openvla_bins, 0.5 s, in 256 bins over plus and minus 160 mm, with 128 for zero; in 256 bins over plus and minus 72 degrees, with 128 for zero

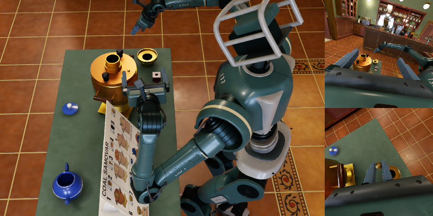R -131 -364 1915, -54 41 73, 27 -74 62, 18. L -58 -107 1276, -12 -71 69, 99 -11 6, 110. Base. Camera 1462, 0 -65 -76

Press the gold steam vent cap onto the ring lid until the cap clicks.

132 164 59 128 117 115 0 128 128 128 128 128 128 255 128 128 128
